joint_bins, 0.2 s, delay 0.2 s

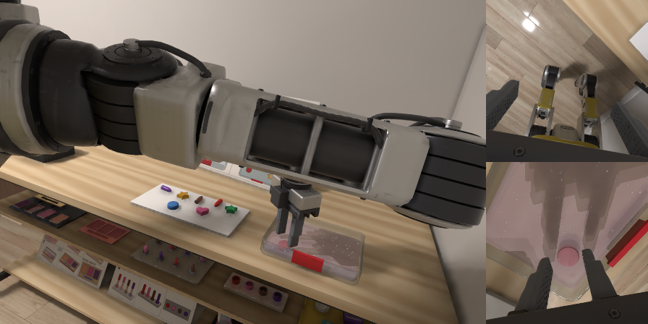R joints 108 109 -122 118 -103 79 -98, 256 -470 39, 0 0 -100, -94 -34 0, 37. L joints 119 31 -87 111 120 -97 83, 333 75 310, 0 0 -100, 0 -100 0, 110. Torso joints 387. Base. Camera -264 -298 403, 92 -11 -36, -8 -99 10

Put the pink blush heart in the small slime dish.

127 103 126 136 133 124 175 101 128 128 128 128 128 128 128 255 128 128 128 128
